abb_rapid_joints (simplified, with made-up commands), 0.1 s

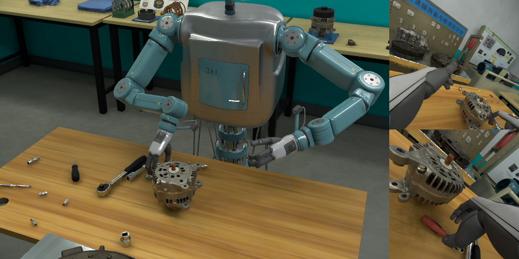R joints 47 24 -65 108 10 -96 79, 485 -106 63, -1 0 -100, 96 -27 0, 40, tips 15 19 125, 21 74 126, 4 75 126. L joints 40 67 -47 102 138 -24 3, 517 217 225, 0 -94 -34, -100 0 0, 0, tips 64 -96 80, 23 -81 105, 5 -84 111. Torso joints 288. Base. Camera 1671 512 958, -81 -33 -48, -38 93 -1
T_ROB_R: MoveAbsJ [47.4,24.4,-65.0,108.0,9.6,-95.8,78.5], v10, fine, tool0;
T_ROB_R: g_MoveTo 40.4;
T_ROB_R: Set_thumb [15.1,18.9,124.7];
T_ROB_R: Set_index [21.3,74.1,125.7];
T_ROB_R: Set_middle [3.9,74.6,125.6];
T_ROB_L: MoveAbsJ [39.5,67.2,-47.1,101.7,138.1,-23.6,2.6], v10, fine, tool0;
T_ROB_L: g_MoveTo 0.0;
T_ROB_L: Set_thumb [64.1,-95.8,79.6];
T_ROB_L: Set_index [22.9,-80.5,104.8];
T_ROB_L: Set_middle [5.1,-84.1,110.9];
Set_torso [288.2];
Set_base [0.0,0.0,0.0];

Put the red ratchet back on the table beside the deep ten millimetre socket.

T_ROB_R: MoveAbsJ [45.4,24.1,-66.2,104.4,7.3,-91.3,79.0], v200, fine, tool0;
T_ROB_R: g_MoveTo 40.3;
T_ROB_R: Set_thumb [15.2,18.2,124.0];
T_ROB_R: Set_index [21.1,74.8,125.8];
T_ROB_R: Set_middle [4.0,75.1,125.3];
T_ROB_L: Set_thumb [63.5,-96.3,79.2];
T_ROB_L: Set_index [22.6,-80.3,104.4];
T_ROB_L: Set_middle [5.2,-84.2,110.9];
Set_base [-0.1,-0.1,0.0];
